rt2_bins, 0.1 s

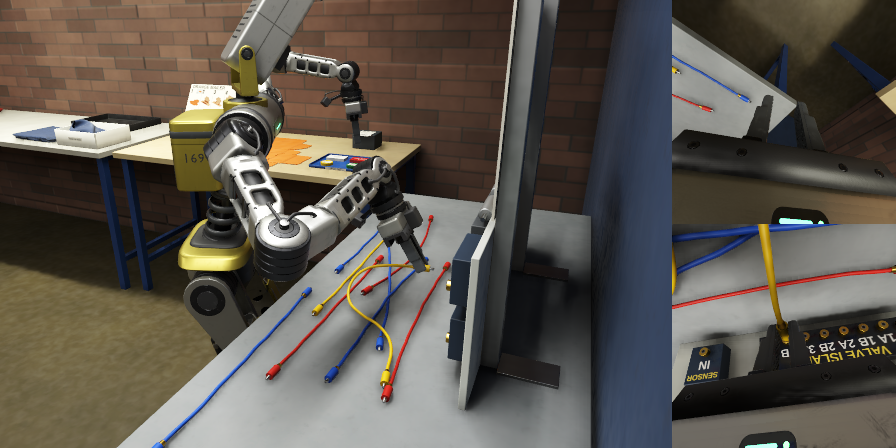R 420 -271 99, 47 -16 -87, 32 95 0, 13. L 312 430 205, 14 0 -99, -1 100 0, 28. Base. Camera 264 -1227 569, -1 93 -37, 100 1 -1

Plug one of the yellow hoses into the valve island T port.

0 133 120 120 128 128 125 255 128 128 128 128 128 128 191 128 128 128
